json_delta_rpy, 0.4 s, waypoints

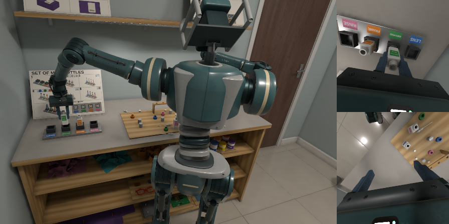R 416 3 256, 0 0 -100, 0 100 0, 110. L 126 725 96, 0 0 -100, -51 86 0, 29. Base. Camera -767 36 663, 89 11 -44, 17 -98 8

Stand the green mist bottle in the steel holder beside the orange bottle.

{"left": {"position": {"x": -0.5, "y": -0.5, "z": -11.3}, "rotation": {"roll": 0.3, "pitch": -0.2, "yaw": 0.4}, "grip": 0.01}, "base": {"forward": -0.2, "left": 0.0, "turn_left": 0.0}}
